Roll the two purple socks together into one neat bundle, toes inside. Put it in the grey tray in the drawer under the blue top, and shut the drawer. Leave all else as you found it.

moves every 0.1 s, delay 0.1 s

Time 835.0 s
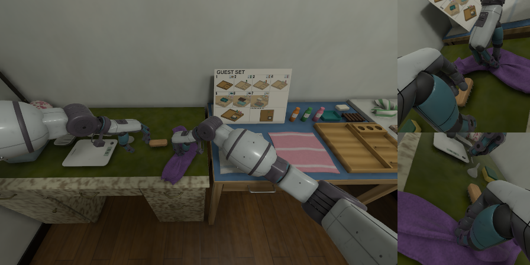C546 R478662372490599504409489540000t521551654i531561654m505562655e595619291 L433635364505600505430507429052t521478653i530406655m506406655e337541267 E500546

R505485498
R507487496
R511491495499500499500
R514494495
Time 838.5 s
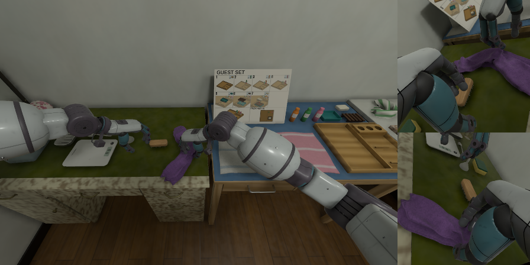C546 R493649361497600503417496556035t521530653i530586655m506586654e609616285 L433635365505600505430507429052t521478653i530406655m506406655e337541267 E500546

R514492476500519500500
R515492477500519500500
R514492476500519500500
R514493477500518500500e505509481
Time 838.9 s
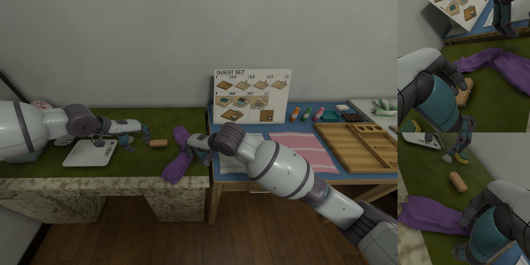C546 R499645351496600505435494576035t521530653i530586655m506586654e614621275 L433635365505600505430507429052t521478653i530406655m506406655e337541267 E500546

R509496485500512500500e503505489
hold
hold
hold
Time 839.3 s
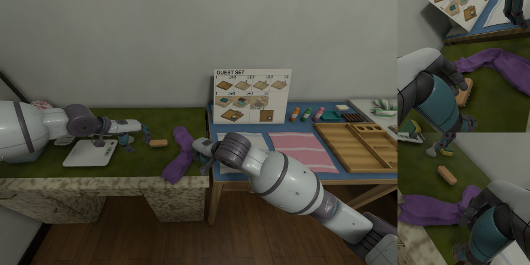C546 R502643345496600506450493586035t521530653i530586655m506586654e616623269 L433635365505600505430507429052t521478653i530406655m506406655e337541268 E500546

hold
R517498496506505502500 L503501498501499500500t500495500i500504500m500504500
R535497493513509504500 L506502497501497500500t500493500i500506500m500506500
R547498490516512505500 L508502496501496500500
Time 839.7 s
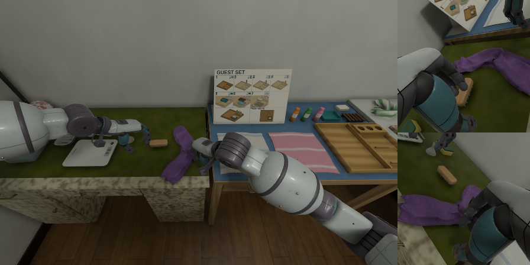C546 R504643345496600508452491587035t521530653i530586655m506586654e617623267 L433636364505600505431507428051t521477653i530406655m506406655e338541267 E500546

R547498490516512506500 L509501497501496499500t500495500i500505500m500505500
R546498490516512506500e535493440 L508503497501496499500t501493499i499505499m500503499
R545499491517512505500e531491439 L507505497501496499500t500500499i500502500m500502500
R544499490517512505500 L507504497501497500500t500498499i500503499m500502499
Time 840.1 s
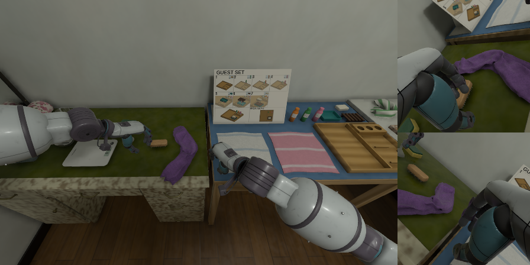C546 R522641342491595531468468589035t521530653i530586655m506586654e632622244 L436636363506600507435509425036t522469653i530414655m506413655e337543268 E500546

R545501487517511505500t500502500i500498500m500499500e521490435 L509503497501496500500t499502500i500499500m500501500
R546505482517510504500t500504500i500495500m500495500e525479440 L511504497501495499500t500501501
R545509478518510503500t501508499i500495499m500498500e529468450 L513505497502494499500
R541512474518508502500t500501500i500499500e528463460 L515506497502494499500
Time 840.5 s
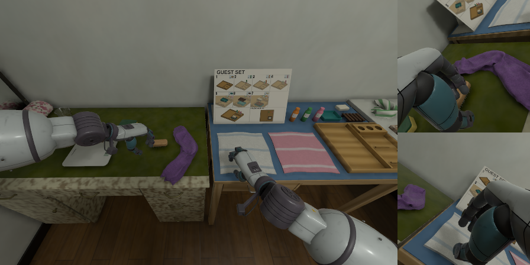C546 R539640338491584553484446583032t521532653i530584655m506585654e642616219 L440638362506599508440510421035t521469653i530415654m506414654e338545268 E500546

R538516470518506502500t500499500i500499500m499500500e523466463 L517508496502493499500
R538519466518506501500t500508498i500494499m500496499e514475459 L518508497502492499500
R538522464518506501500t500499500i500499500m500499500e507482458 L520508496502492499500
R538524464519505501500t500501500i500499500e502488462 L520508496503492499500
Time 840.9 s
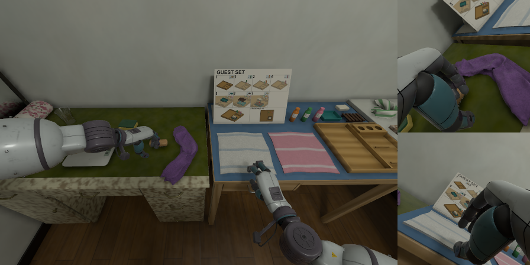C546 R555645327494568573493427568026t522535653i530580654m505582654e652602203 L446641361507599511448513416035t522470653i530414654m506415654e340551270 E500546

R538525465519505500500t499496502i500503501m500500501e499493470 L521509496503492499500
R534534471518505500500t500498501e491507477 L521511496502493499500
R528543479517504501500 L520513496502494499500
R519552489516502501500 L517515495
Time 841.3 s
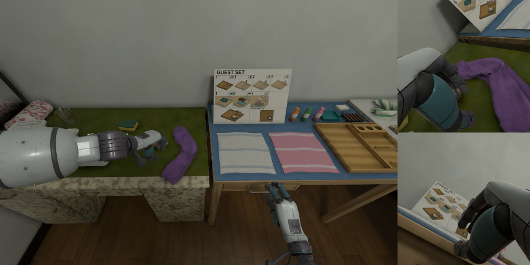C546 R570653314498547588498412547026t521535653i530580655m506581655e652599191 L455644359507599515458516411035t522470653i530414654m506415654e343558274 E500546

R511555497514501500500e471542503 L514517494e508513509
R506557503511501500500e469544512 L513516495e508510509
R505555506510501500500 L512515495
R503539505506501500500 L508511496
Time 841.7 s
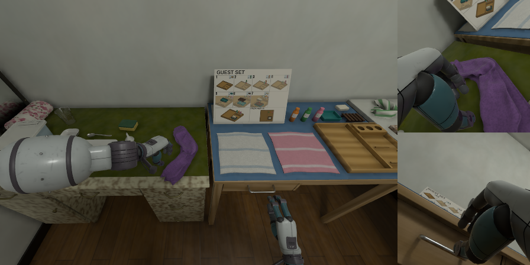C546 R576674312498528596499404528026t521535653i530581655m506581655e641614191 L461650357507598516460518410035t522470653i530414654m506415654e346564278 E500546

R501517502
hold
R500500499499500500500
hold
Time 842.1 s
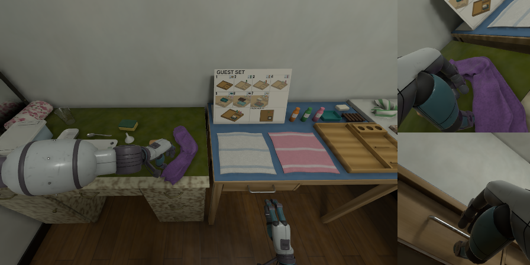C546 R577683313499522598500402522026t522534653i530581655m506581655e634622193 L463653356507598516460518410035t522470653i530414654m506415654e348566279 E500546

hold
L500506499
L500511497
L500514495
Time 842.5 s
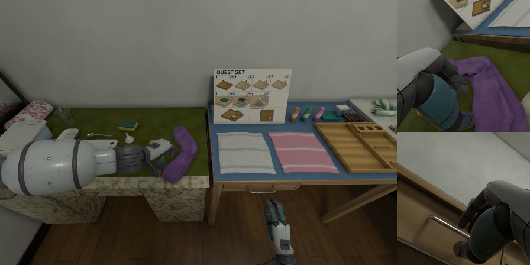C546 R577683313499522597500403522026t522534653i530581655m506581655e635622193 L463654356507598516460518410035t522470653i530414654m506415654e348567279 E500546

L500513496
L500513496
L500513497500499500500
L500509498
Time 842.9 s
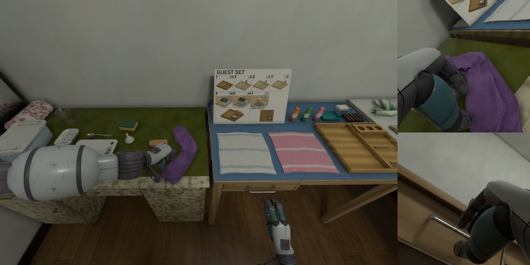C546 R577683313499523597500403523026t522534653i530581655m506581655e635622193 L463659354507598516460518410035t522470653i530414654m506415654e348570278 E500546

L500504499
hold
Lt500501500
L501502499
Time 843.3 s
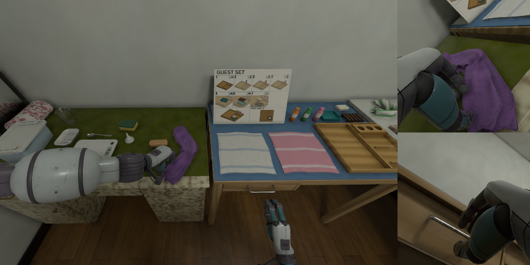C546 R577683313499523597500403523026t522534653i530581655m506581655e635622193 L463661354507598516461517409034t521469653i530414654m506415654e349571278 E500546

L503502498
L505501496t500502500e502500503
L506501495
L507500494t501503500
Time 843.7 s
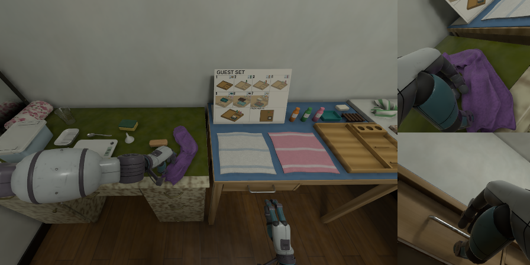C546 R577683313499523597500403523026t522534653i530581655m506581655e635622193 L464661353507598516461517409034t521469653i530414654m506415654e349571278 E500546

L507500494
L506500495t501503501
L504500496t501501500i500499500
Lt501496500i500502500m500501500
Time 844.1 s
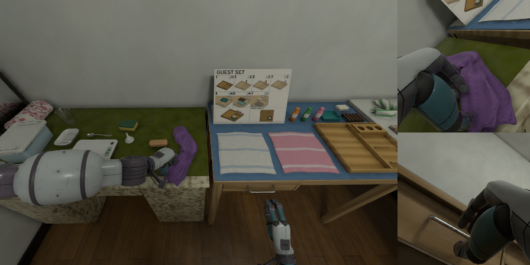C546 R577683313499523597500403523026t522534653i530581655m506581655e635622193 L466661350507598516461517409036t521471653i530414654m506415654e350572279 E500546

L501501499t501492499i500504500m500502500
Lt501491498i500505499m500503499
Lt500494499i500504499
Lt500498500i500502500m500502500
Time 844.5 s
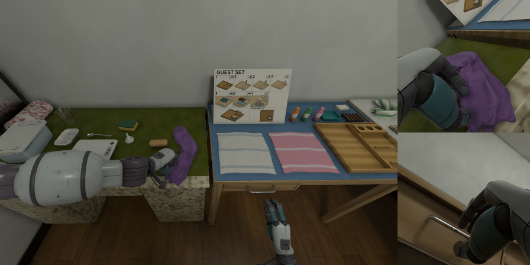C546 R577683313499523597500403523026t522534653i530581655m506581655e635622193 L467661350507598516461517410025t522463652i530418654m506417654e350573279 E500546

Lt500502501i500499501
Lt500503501m500500501
L501495500499501500500m500501500
L503486501497501501500
L508482504495501502500m500501500
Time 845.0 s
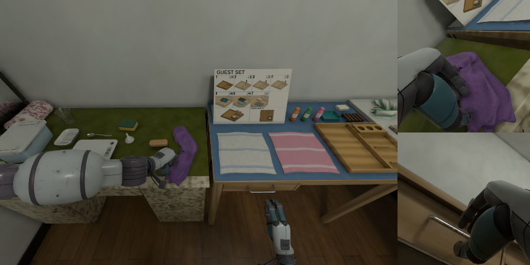C546 R577683313499523597500403523026t522534653i530581655m506581655e635622193 L467660350507599515460517410026t522464653i530418654m506418654e350572279 E500546

L515485507494500503500t500505500i500497500m500496500
L519492509493500503500e518490528
L514496506495500502500i500497500
hold
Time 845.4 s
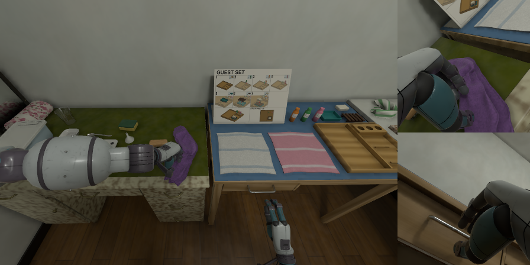C546 R577683313499523597500403523026t522534653i530581655m506581655e634622193 L473655352503600507460508409033t522468653i530415654m506415654e354568287 E500546

R500500499
hold
R500500500 L505502502499494500500
L512506504498487501500
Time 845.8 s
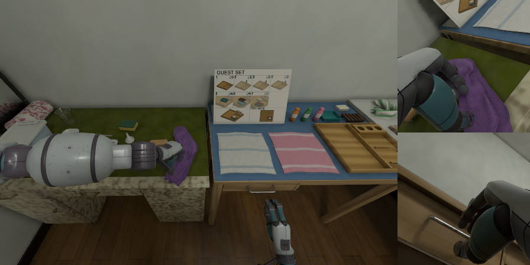C546 R577683313499522597500403522026t522534653i530581655m506581655e635622194 L473655352503600506460507409034t522469653i530414654m506415654e356567289 E500546

L513513504498487501500
L508518503498491501500
L503515501
L501507499
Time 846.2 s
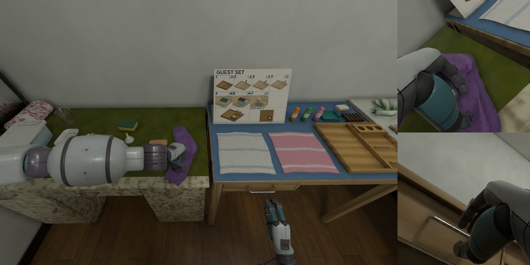C546 R577684313499523597500403523026t522534653i530581655m506581655e634622193 L477660354501600503475503403035t522469653i530414654m506415654e361573293 E500546

hold
L500500500
hold
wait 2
L500501500
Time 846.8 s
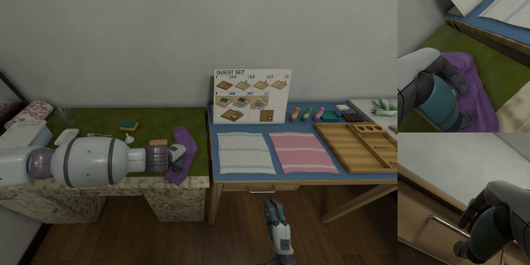C546 R577683313499523597500403523026t522534653i530581655m506581655e635622193 L477661353501600503475503403035t522469653i530414654m506415654e362575293 E500546

L500502500
L500502500
L500502500
L500503500
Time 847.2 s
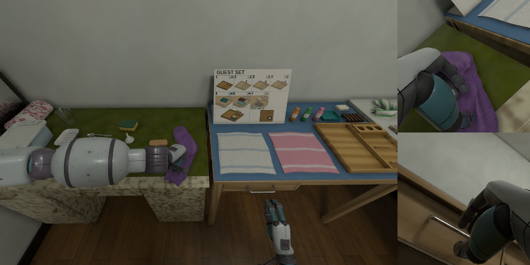C546 R577683313499523597500403523026t522534653i530581655m506581655e634622193 L477662353501600503475503403035t522469653i530414654m506415654e362575293 E500546

L500503500t500501501
L500503500
hold
L500502498
L500502496
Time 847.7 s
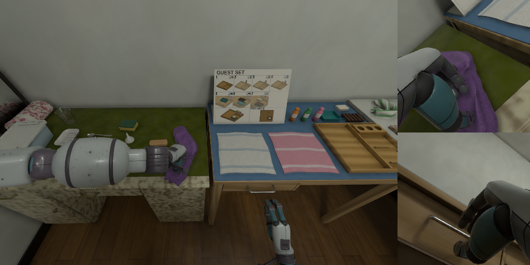C546 R577683313499523597500403523026t522534653i530581655m506581655e634622194 L477662354501600503475503403035t521469653i530414654m506415654e362575294 E500546

L500503492
L500503489
L500502486t500503500
L500503484
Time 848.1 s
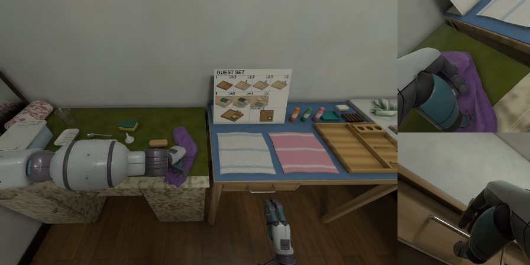C546 R577683313499523597500403523026t522534653i530581655m506581655e634622193 L477662351501600503475503403033t521468653i530414654m506414654e362576293 E500546

L500503484t500504501
L500503485
L500503488
L499503491t501504501
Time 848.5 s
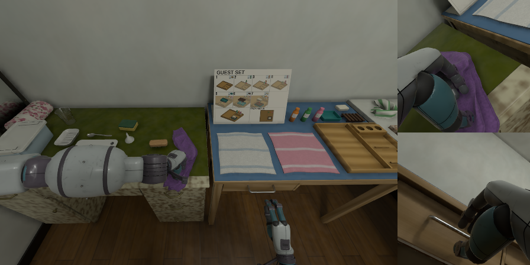C546 R577683313499523597500403523026t522534653i530581655m506581655e635622194 L478662345501600503475504403034t521469653i530414654m506414654e361577290 E500546

L499503494
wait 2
Lt501505501i501501501
hold
Lt501505500
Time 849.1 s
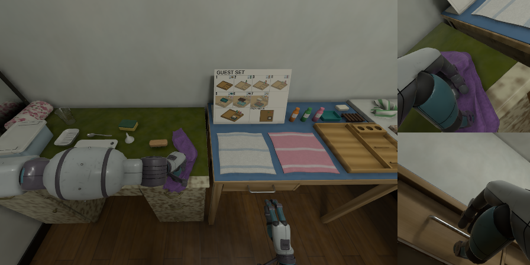C546 R577683313499523597500403523026t522534653i530581655m506581655e634622193 L477662343501600503475503403034t521469653i530414655m506414654e360578290 E500546

hold
L500497500t501505500i499499500m500499501
L500488499t501509500i499494499m500495500
L499480495503499500500t501505500i499497499m500498500
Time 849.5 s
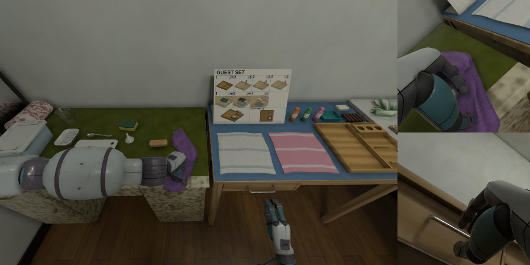C546 R577683313499523597500403523026t522534653i530581655m506581655e635622193 L477661343501600503475503403038t522473653i530415655m506414654e360578290 E500546

L495479488508498499500t500503500i500495499m500495500
L491482480512497497500t499502500i500494500m500494500e484502479
L488487474516496496500t499505500i500491500m500491500
L487491471519496496500m500493500
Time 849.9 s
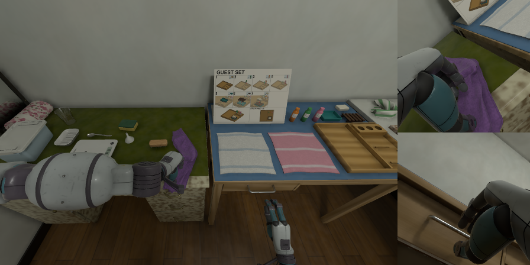C546 R577683313499523597500403523026t522534653i530581655m506581655e634622193 L475653338503599515478515404050t522478653i530407654m506407654e356577285 E500546

L487495469520496497500
L488495473518496497500
L493497484e494508484
L498500495504499499500e498501496
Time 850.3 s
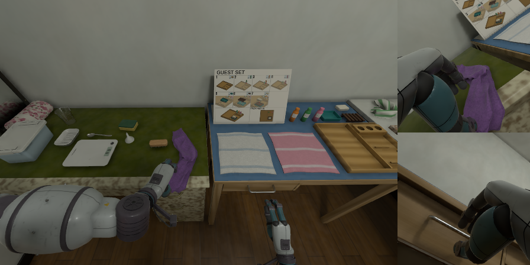C546 R577683313499523597500403523026t522534653i530581655m506581655e635622194 L470650328507592539485540410060t521482653i530402654m506402654e350584272 E500546

hold
hold
L500506492507500499500t500499500i500501500m500501500
L500512483515500498500
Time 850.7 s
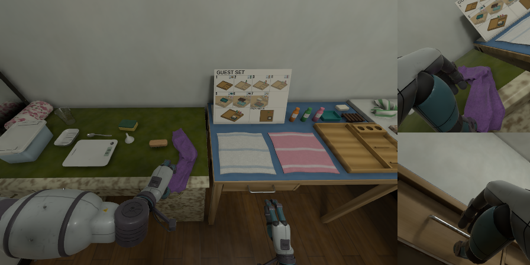C546 R577684313499523597500403523026t522534653i530581655m506581655e634622193 L470650328507591541485542410060t521482653i530402654m506402654e349584270 E500546

L500516477520500497500
L501516478521500497500e505528482
L501517479520500497500e508526485
L501519481520500497500e510527487
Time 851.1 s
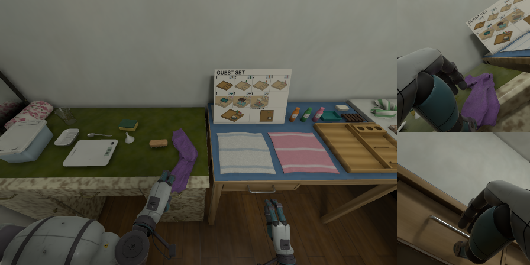C546 R577683313499523597500403523026t522534653i530581655m506581655e635622194 L470656321510577563487564424058t521481653i530403654m506403654e350593263 E500546

L500522485520500496500e513527489
L500525489520500496500e516528493
L499527493520500497500e518528496
L500527496519500498500e520528499
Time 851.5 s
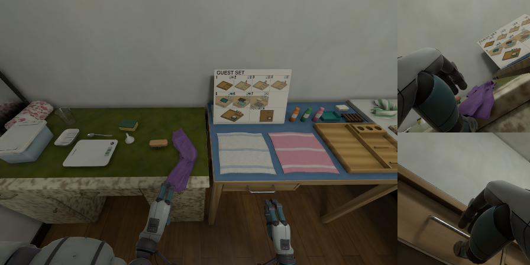C546 R577684313499523597500403523026t522534653i530581655m506581655e635622194 L470663316514556582491583445058t521481653i530403654m506403654e355604259 E500546

L502522505516501498500
L503515514511500498500
L503508522506500499500
L504503524
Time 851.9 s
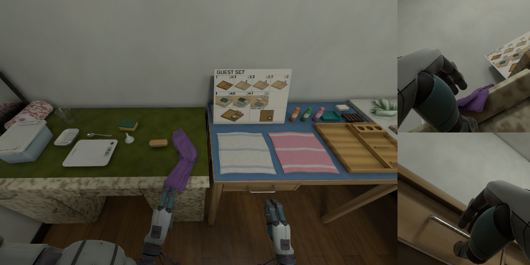C546 R577683313499523597500403523026t522534653i530581655m506581655e635622193 L471670319515538591494593463058t521481653i530403654m506403654e362613260 E500546

L504500526e506498512
L504500524t500498500i500501500m500502500e505497512
L502497517497500500500t500495500i500505500m500505500
L501496506494500501500
